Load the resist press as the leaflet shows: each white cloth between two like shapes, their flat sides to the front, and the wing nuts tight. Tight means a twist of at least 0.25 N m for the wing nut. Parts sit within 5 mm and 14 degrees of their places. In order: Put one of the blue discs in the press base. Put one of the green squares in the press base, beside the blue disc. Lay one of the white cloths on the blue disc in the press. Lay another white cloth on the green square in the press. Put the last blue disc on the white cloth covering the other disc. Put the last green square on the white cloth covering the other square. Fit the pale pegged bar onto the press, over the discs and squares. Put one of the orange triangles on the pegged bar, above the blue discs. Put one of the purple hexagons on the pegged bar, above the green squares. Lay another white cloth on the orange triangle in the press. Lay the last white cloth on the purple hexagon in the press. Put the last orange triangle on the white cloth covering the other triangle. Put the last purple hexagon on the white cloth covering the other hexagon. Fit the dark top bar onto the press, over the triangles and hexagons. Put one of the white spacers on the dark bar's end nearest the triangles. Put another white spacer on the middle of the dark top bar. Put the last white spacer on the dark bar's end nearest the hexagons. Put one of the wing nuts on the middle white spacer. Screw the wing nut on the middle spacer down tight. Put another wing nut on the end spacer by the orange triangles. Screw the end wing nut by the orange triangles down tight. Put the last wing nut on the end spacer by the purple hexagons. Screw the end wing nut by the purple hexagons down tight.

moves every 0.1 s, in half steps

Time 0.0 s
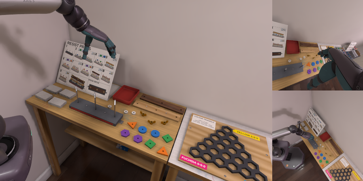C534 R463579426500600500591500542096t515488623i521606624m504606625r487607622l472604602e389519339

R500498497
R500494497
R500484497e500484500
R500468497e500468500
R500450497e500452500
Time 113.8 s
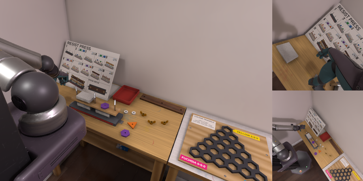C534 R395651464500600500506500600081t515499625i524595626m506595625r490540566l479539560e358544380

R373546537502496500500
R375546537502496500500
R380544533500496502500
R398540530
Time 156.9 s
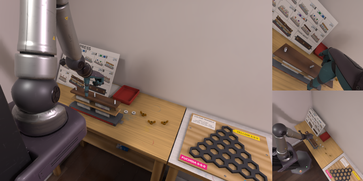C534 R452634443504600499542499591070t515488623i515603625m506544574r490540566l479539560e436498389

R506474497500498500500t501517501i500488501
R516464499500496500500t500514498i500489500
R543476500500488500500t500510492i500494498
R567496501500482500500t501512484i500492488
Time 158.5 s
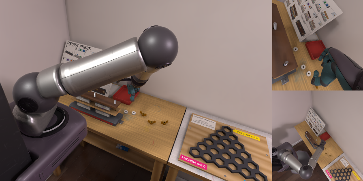C534 R503648446500600500477500597022t516521606i517573607m506544574r490540566l479539560e512538352

R560618503
R531614500
R514598499
R502562500
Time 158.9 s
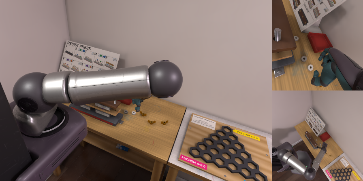C534 R509665447500600500473500596022t516521606i517573608m506544574r490540566l479539560e519559350

hold
R498510498
hold
hold
hold
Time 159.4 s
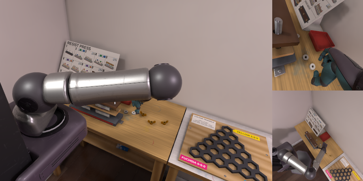C534 R509668447500600500474500596022t516521606i517573608m506544574r490540566l479539560e520562351

hold
hold
R496498501
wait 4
R496514501
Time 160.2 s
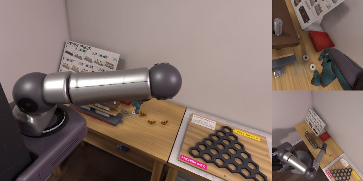C534 R508668447500600500474500596022t516521606i517573608m506544574r490540566l479539560e520561352

R496530501
R496542501
R496544501
R498536500
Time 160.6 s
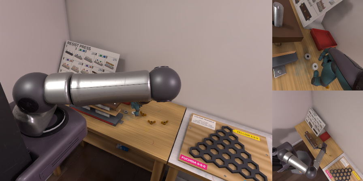C534 R508672447500600500473500596022t516521606i517573608m506544574r490540566l479539560e520565353

R498528500
hold
hold
hold
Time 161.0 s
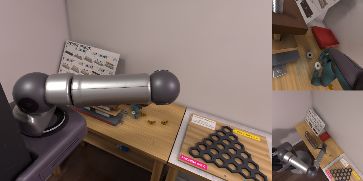C534 R508677447500600500474500596022t516521606i517573607m506544574r490540566l479539560e521568354

Rt501506500i500494500
R498498498t501512500i501488500
Ri501488500
Rt500507500i500495500
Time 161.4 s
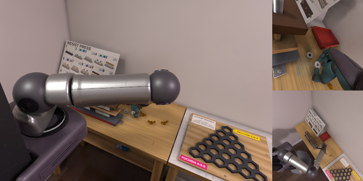C534 R508676447500600500474500596009t517530607i518563608m506543574r490540566l479539560e521568354

Rt500496500i500500499
Rt500496498i500497498m500500498r500500498l500500498
Rt500498498i501496498m500500497r500500497
Rm500500497r500500497l501500497
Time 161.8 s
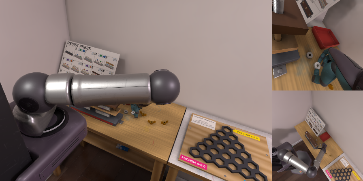C534 R508677447500600500474500596011t517526605i518562607m506543572r490540564l479540558e521568354

Rt501504499i501496499m500500497r500500497
Rm500500497r500500497l501500498
Rm500500497r500500497l500500498
Ri501495498m500500497r500500497l500500498
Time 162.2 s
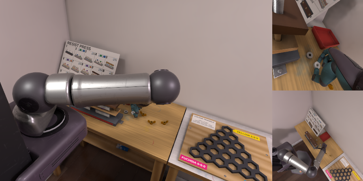C534 R508677447500600500474500596009t518528606i518562607m506544568r490540561l479540556e521568354

R500494500i500495498m500500497r500500497l500500498
R498484498m500500497r500501497l500501498
R498470498
R498454498m500501498l500501498
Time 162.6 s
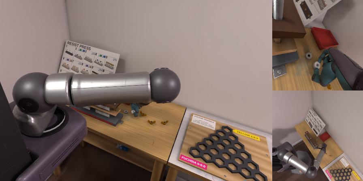C534 R508674447500600500474500596009t518528606i518562607m506544564r490541558l479541553e520566354

R498454498
Rt499502499m500501498r500501499
R498484498
hold
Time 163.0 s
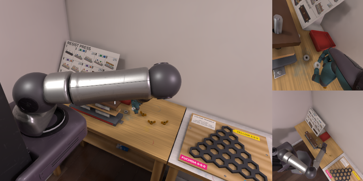C534 R508669447500600500474500596010t517529606i518562607m506545562r490541557l478541552e520562353

Rr499501499l500501499
hold
R500494500
R500470500
R498438500
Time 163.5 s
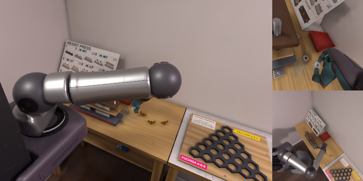C534 R508667447500600500473500596010t517529606i518562607m506545562r490542556l478542551e520561353

R492402500
R482378500e477416476
R454374503500504500500
R424388507500510500500
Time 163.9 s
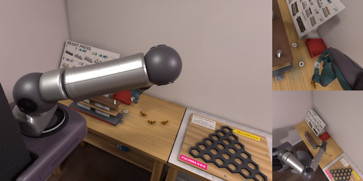C534 R504649448500600501475500597010t517529606i518562607m506545562r490542556l478542551e516549350

R392418511500518500500
R370450513500524500500
R362472513500530502500
R366482514500534502500e326356666
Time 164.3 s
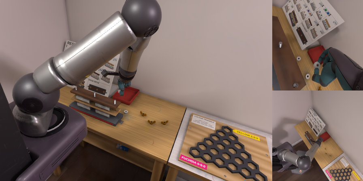C534 R487641450500600500485500599010t517529606i518562607m506545562r490542556l478542551e502524365

R372486513500538500500e314386654
R374486514502540498500e314418634
R372488515502540498500e321442608
R368488513502542498500e328460588
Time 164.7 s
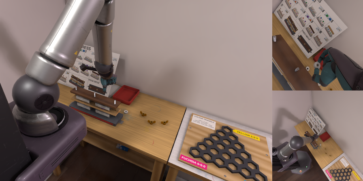C534 R464639453499600501508499600010t517529606i518562607m506545562r490542556l478542551e473508387

R362490513500544498500e330472570
R358492511500542498500e329480554
R358492511500540498500e330488539
R360492511500534498500
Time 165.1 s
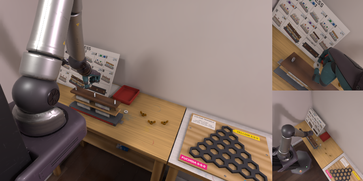C534 R442638455500600501531499595010t517529606i518562607m506545562r490542556l478542551e447504397

R370494511500528500500
R398504508498520500500
R431512503
R465512499498506500500
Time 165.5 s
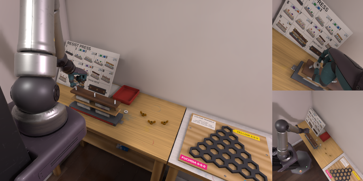C534 R426639457501600500541500591010t517529606i518562607m506545562r490542556l478542551e429505400

hold
hold
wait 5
R504498497
hold
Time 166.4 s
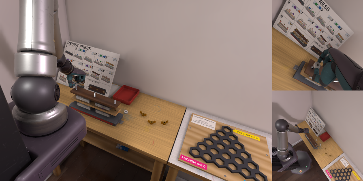C534 R425639457501600500541500591010t517529606i518562607m506545562r490542556l478542551e427506401

hold
hold
R502506498
R502514498502500500500
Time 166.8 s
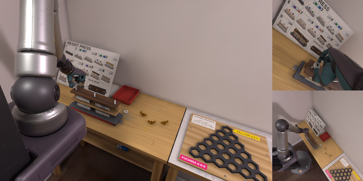C534 R425640457501600500541500591010t517529606i518562607m506545562r490542556l478542551e428506401

R502518498
R502518498
hold
hold
